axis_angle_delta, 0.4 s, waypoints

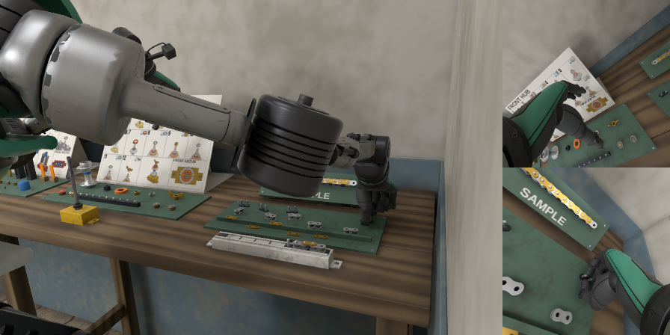R 599 -474 1, 0 0 -100, 100 -1 0, 2, tips 18 34 106, 18 59 107, 7 43 72, -10 40 64, -21 40 57. L 589 24 223, 0 0 -100, -100 0 0, 96, tips 15 12 123, 21 -106 124, 4 -106 125, -13 -107 122, -28 -104 102. Base. Camera -210 -598 370, 86 43 -28, 43 -90 -6

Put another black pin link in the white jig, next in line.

right position: -0.6 0.4 2.8; gripper: 0.1; thumb: 0.0 0.7 -0.3; index: 0.1 -0.7 -0.2; middle: 0.0 0.0 -0.5; ring: 0.0 0.0 -0.4; little: 0.0 0.0 -0.3
base: 0.0 0.0 0.0
